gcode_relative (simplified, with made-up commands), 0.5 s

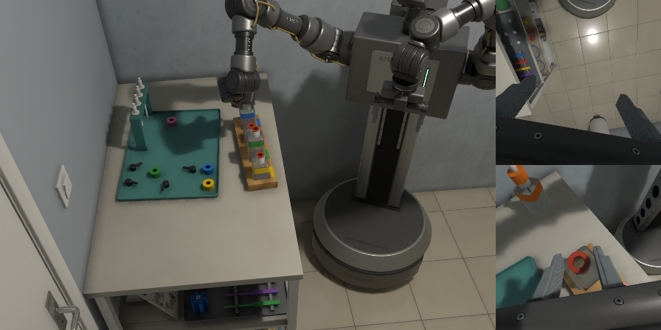R 266 -508 146, -70 -2 -72, -2 100 0, 40. L 457 23 331, 0 0 -100, 0 100 0, 110. Base. Camera 1636 48 1289, -65 -27 -71, -35 94 -4

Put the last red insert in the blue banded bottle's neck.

T1 G91 G1 X1.1 Y-0.5 Z5.4 A0.1 B-17.9 C0.1 S40.0
